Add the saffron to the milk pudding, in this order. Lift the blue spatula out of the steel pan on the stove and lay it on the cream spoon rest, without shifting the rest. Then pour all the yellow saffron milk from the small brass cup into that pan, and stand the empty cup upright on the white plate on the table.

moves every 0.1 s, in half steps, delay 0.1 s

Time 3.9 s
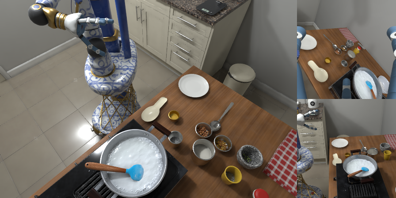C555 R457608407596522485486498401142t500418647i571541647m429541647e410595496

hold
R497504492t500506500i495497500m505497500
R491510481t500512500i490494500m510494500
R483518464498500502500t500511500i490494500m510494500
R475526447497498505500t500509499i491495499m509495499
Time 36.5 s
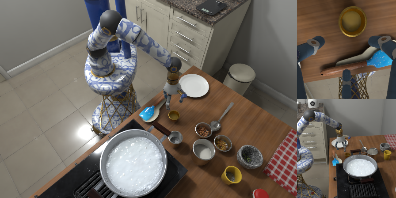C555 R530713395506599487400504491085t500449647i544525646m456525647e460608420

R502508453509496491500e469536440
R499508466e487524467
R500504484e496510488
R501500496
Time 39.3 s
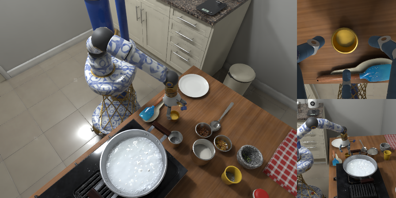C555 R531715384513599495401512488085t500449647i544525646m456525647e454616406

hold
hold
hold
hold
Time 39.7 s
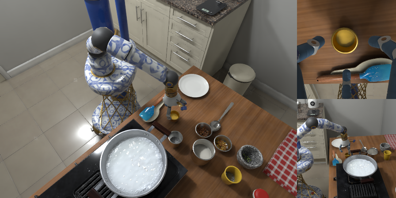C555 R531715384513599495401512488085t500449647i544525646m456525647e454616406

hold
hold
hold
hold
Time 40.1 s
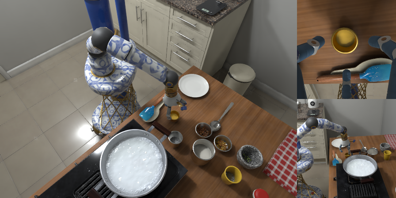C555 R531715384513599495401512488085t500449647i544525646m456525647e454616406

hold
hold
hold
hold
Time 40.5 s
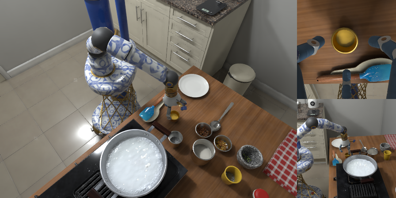C555 R531715384513599495401512488085t500449647i544525646m456525647e454616406

hold
hold
hold
R504512499t500505500i496498500m504498500
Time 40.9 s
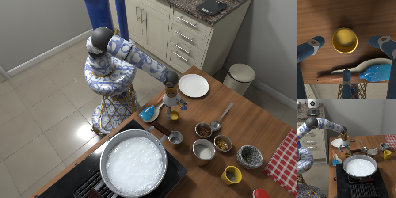C555 R531715384513599495401512488085t500449647i544525646m456525647e454616406

R508528499t500504500i495497500m505497500
R512546496t500502500i498499500m502499500
R510556497t500503500i497498500m503498500
R506552499t500501500i499500500m500499500
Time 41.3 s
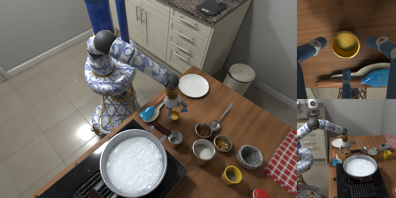C555 R532721384513599495401512488078t500453647i541523646m460524647e456619404

R502542500
R500532500
R500524502
R500514502
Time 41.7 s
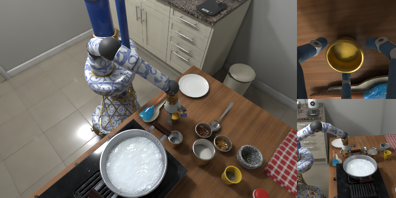C555 R533731383513599495401512488076t500454647i540523646m460522647e460624402

hold
hold
Rt500503500i498499500m503499500
Rt500505500i496497500m505498500
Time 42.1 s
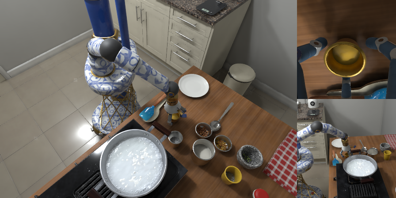C555 R534733384513599495401512488076t500454647i540523646m460522647e460625402

Rt500505500
Rt500505500i496498500m504498500
Rt500505500i496498500m504497500
Rt500505500i496498500m504497500
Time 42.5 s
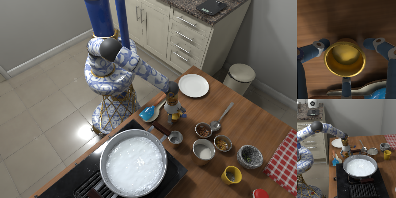C555 R534733384513599495401512488066t500459647i536520646m465521647e460625402

Rt500505500i496498500m504497500
Rt500505500i496498500m505498500
Rt500506500i496498500m505498500
Rt500506500i496498500m505498500
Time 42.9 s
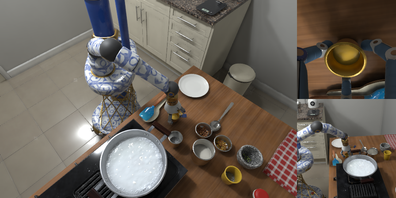C555 R534733384513599495401512488055t500466647i531518646m469517647e460625402

Rt500500499i496498500m500499500
Rt500504499i496497499m505497499
Rt500509497i490494497m511493496
Rt500515495i485491494m518490493
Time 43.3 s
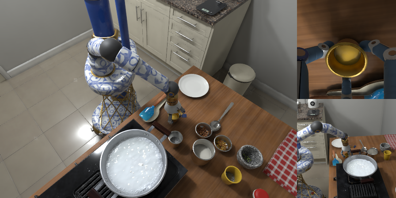C555 R534733384513599495401512488051t500467647i529517647m471517647e460625402

Ri484490494
Rm517490493
hold
hold
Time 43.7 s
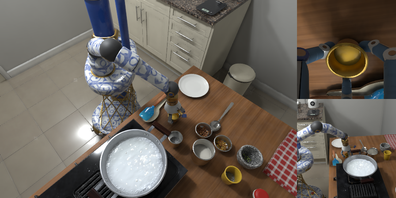C555 R534733384513599495401512488048t500469646i529517646m472517646e460625402

R500488500i484491494
R500474500
R498458498
R500444500
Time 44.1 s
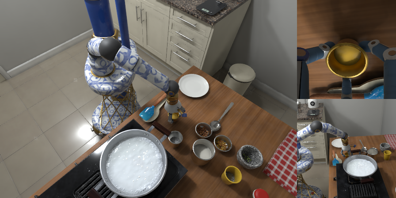C555 R533730383513599495401512488048t500469646i529517646m472517646e459624402

R500426498
R497414496
R495410495e479464523
R495408493
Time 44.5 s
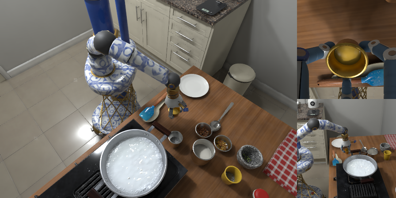C555 R533715383513599495401512488048t500469646i529517646m472517646e454617405

R497418492
R495432493e478490501
R495450495e481496495
R497466494e492496499
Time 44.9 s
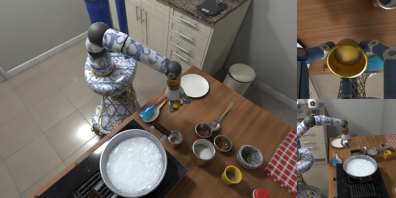C555 R532697382513599495401512488048t500469646i529517646m472517646e450612408

R500484498
hold
hold
hold
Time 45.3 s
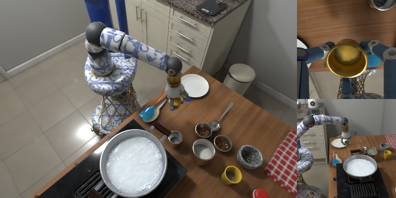C555 R532693381513599495401512488048t500469646i529517646m472517646e449611408

hold
hold
hold
hold
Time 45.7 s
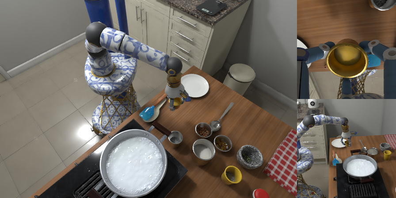C555 R532693381513599495401512488048t500469646i529517646m472517646e449611408

hold
hold
hold
Rm516489494
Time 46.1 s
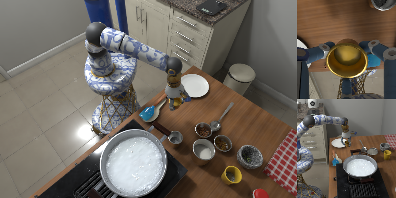C555 R532693381513599495401512488048t500469646i529517646m472517646e449611408

hold
hold
hold
hold
